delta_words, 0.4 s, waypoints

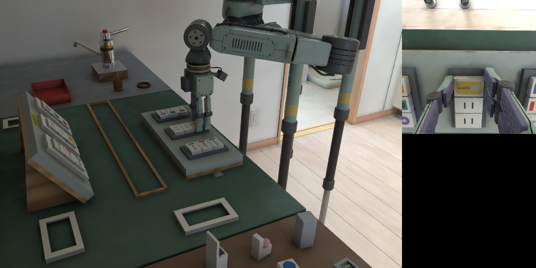R -6 483 995, 0 100 0, 43 0 -90, 43. Base. Camera 540, 0 47 88, 100 0 0

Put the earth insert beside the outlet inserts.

R down 2 tipaway 0 open 10 B500500500
